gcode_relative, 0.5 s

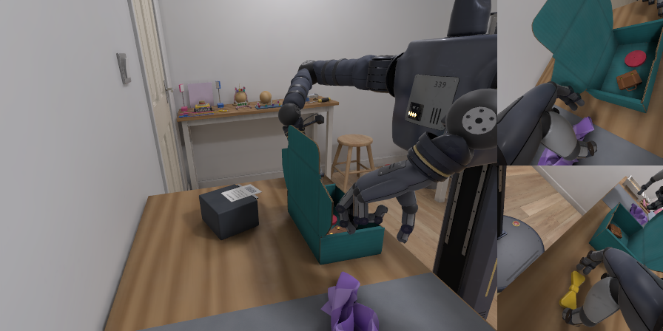R 329 -198 21, -1 0 -100, -10 100 0, 68, tips 15 6 124, 23 88 125, 7 88 125, -10 40 66, -21 39 59. L 394 218 122, 0 0 -100, -74 67 0, 62, tips 15 -8 124, 24 -85 125, 6 -85 125, -10 -41 66, -22 -39 60. Base. Camera 674 576 413, -18 -91 -37, -97 22 -7

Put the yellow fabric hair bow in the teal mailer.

T1 G91 G1 X0.0 Y0.1 Z-6.9 A0.0 B0.0 C0.0 S46.5
T1 M100 (thumb) 0.4 10.3 -0.1
T1 M100 (index) 0.1 -4.4 -0.1
T1 M100 (middle) -0.7 -3.9 -0.2
T1 M100 (ring) 0.0 0.0 -2.6
T1 M100 (little) 0.3 0.5 -2.5
